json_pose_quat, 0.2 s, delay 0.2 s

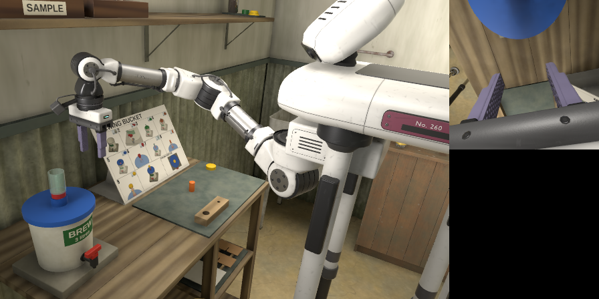R 731 233 319, 0 0 -100, 100 4 0, 56. Base. Camera -4 817 722, 45 -80 -39, -85 -51 8
{"arm": {"position": [0.731, 0.233, 0.319], "rotation": [0.001, -0.693, -0.721, -0.003], "gripper": 0.056}, "base": [0.000, 0.000, 0.000]}

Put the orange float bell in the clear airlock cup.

{"arm": {"position": [0.723, 0.137, 0.289], "rotation": [0.004, -0.693, -0.721, -0.001], "gripper": 0.046}}
